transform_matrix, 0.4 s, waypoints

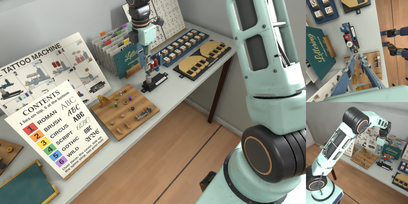R 575 -151 165, 0 1 -100, -100 3 0, 19. Base. Camera 78 279 682, 48 -44 -76, -72 -69 -5
matrix: -0.030 -1.000 0.003 0.575 -1.000 0.030 0.009 -0.151 -0.009 -0.002 -1.000 0.165; gripper: 0.019
base: 0.000 0.000 0.000

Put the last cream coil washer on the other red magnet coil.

matrix: -0.012 -1.000 0.002 0.585 -1.000 0.013 0.005 -0.222 -0.006 -0.002 -1.000 0.170; gripper: 0.000
